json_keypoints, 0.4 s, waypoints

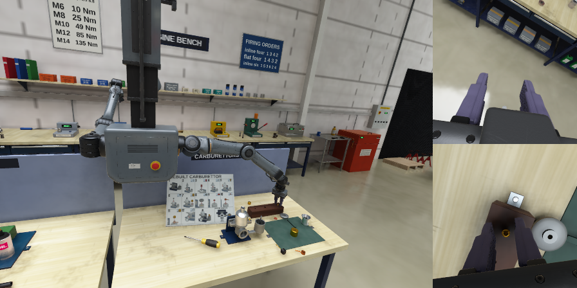R 70 -916 70, 12 -17 -98, -82 -57 0, 28. L 778 269 666, 73 19 -66, 36 -92 14, 47. Base. Camera -1030 -73 841, 92 -28 -27, -26 -96 9
{"right": {"points": [55.7, -895.6, 187.8, 89.9, -901.9, 70.5, 50.0, -929.2, 70.3]}, "left": {"points": [690.1, 246.7, 744.6, 789.7, 238.3, 670.2, 765.5, 300.1, 661.0]}, "base": [0.0, 0.0, 0.000]}

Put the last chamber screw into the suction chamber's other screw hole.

{"right": {"points": [55.6, -895.4, 185.4, 81.4, -907.6, 68.0, 58.1, -923.6, 67.9]}, "left": {"points": [690.1, 246.7, 744.7, 789.7, 238.3, 670.4, 765.5, 300.0, 661.1]}, "base": [-0.1, 0.0, 0.000]}
